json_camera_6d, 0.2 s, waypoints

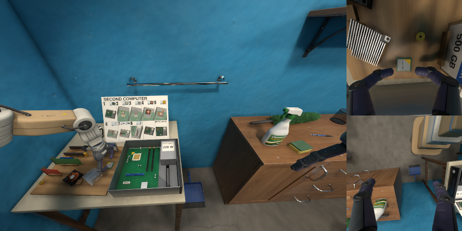R 393 136 291, 0 80 60, -99 -7 9, 126, tips 0 -74 146, 0 74 147. L -346 259 625, 0 80 60, 1 -60 80, 42, tips 0 30 130, 0 -29 130. Base. Camera 1394, 0 -80 -61
{"right": {"position": [0.393, 0.136, 0.291], "rotation": [-0.113, 0.600, -0.792, -0.994, -0.067, 0.091], "gripper": 0.126, "thumb": [0.000, -0.074, 0.146], "index": [0.000, 0.074, 0.147]}, "left": {"position": [-0.346, 0.259, 0.625], "rotation": [-1.000, -0.001, 0.007, 0.006, -0.603, 0.798], "gripper": 0.042, "thumb": [0.000, 0.030, 0.130], "index": [0.000, -0.029, 0.130]}, "base": [0.000, 0.000, 0.000]}

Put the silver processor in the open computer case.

{"right": {"position": [0.393, 0.136, 0.291], "rotation": [-0.113, 0.601, -0.791, -0.994, -0.068, 0.091], "gripper": 0.126, "thumb": [0.000, -0.074, 0.146], "index": [0.000, 0.074, 0.147]}, "left": {"position": [-0.346, 0.267, 0.630], "rotation": [-1.000, 0.017, -0.016, -0.023, -0.605, 0.796], "gripper": 0.042, "thumb": [0.000, 0.030, 0.130], "index": [0.000, -0.029, 0.130]}, "base": [0.000, 0.000, 0.000]}
